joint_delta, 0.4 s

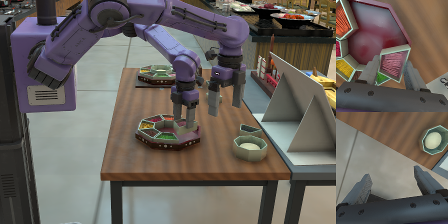R joints 147 35 19 85 114 86 -133, 550 -351 1028, 0 0 -100, 86 50 0, 94. L joints 104 -10 65 65 90 86 71, 491 -120 886, 0 0 -100, 47 -88 0, 54. Torso joints 713. Base. Camera 175 -1286 1413, 20 90 -38, 98 -20 3

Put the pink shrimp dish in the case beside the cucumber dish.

L492498496497497493501486 B500500500
